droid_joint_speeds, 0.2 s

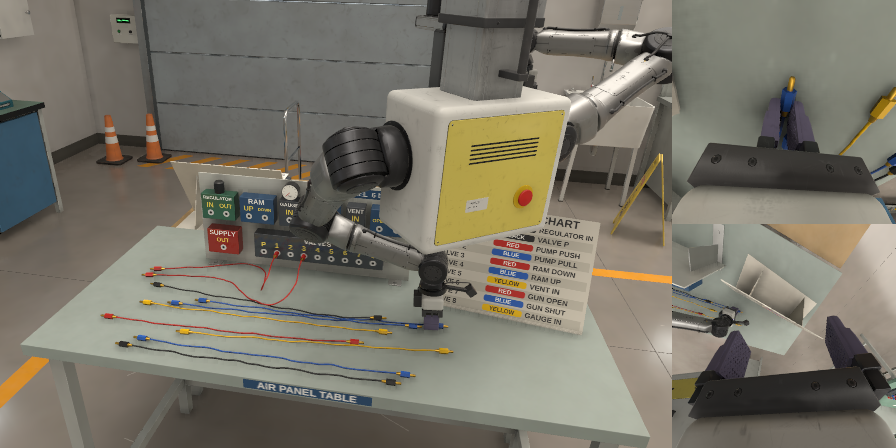R joints 8 114 8 127 119 -88 37, 326 -402 525, 0 0 -100, 0 -100 0, 94. L joints 52 -2 -126 108 42 -72 5, 141 -68 13, -4 -6 -100, -83 55 0, 13. Torso joints 523. Base. Camera -764 652 828, 82 -39 -43, -42 -91 3

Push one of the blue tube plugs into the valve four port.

[-0.01, 0.00, 0.00, 0.00, -0.01, 0.01, 0.00, 0.00, 0.07, -0.01, 0.03, 0.11, 0.05, -0.08, 0.17, 1.00, 0.004, 0.000, 0.000, 0.00]
